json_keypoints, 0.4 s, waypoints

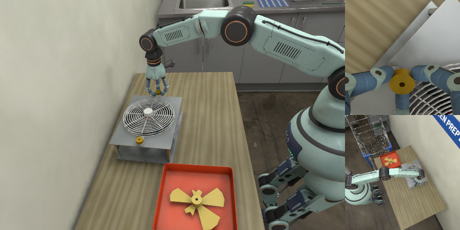R 641 -212 942, -1 1 -100, -12 99 1, 24, tips 0 -20 146, 17 10 145, -17 10 145. Base. Camera 449 660 1563, 11 -75 -65, -99 -9 -7
{"arm": {"points": [641.7, -212.2, 1062.0, 643.6, -233.3, 941.9, 638.2, -189.8, 942.1], "thumb": [0.0, -20.0, 145.6], "index": [17.4, 10.3, 145.4], "middle": [-16.9, 9.7, 145.3]}, "base": [0.0, 0.0, 0.000]}

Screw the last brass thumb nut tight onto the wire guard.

{"arm": {"points": [654.8, -214.1, 1058.7, 657.3, -228.6, 938.7, 651.3, -200.1, 938.7], "thumb": [0.0, -13.8, 142.8], "index": [9.5, 5.1, 141.5], "middle": [-10.6, 5.7, 142.1]}, "base": [-0.6, -0.3, 0.001]}
